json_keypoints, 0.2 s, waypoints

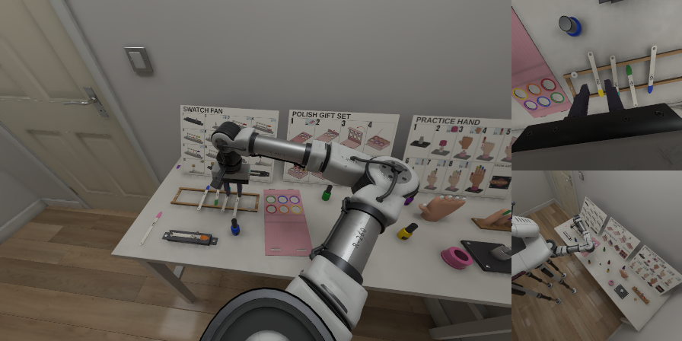R 626 148 89, 2 1 -100, -5 100 1, 29. Base. Camera 253 13 544, 73 11 -67, 15 -99 0
{"arm": {"points": [623.9, 146.2, 208.8, 627.5, 123.3, 88.5, 624.8, 172.3, 89.1]}, "base": [0.0, 0.0, 0.000]}

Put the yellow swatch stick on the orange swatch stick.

{"arm": {"points": [627.8, 145.7, 189.8, 629.4, 121.6, 69.7, 626.0, 170.6, 69.9]}, "base": [-0.2, -0.1, 0.000]}
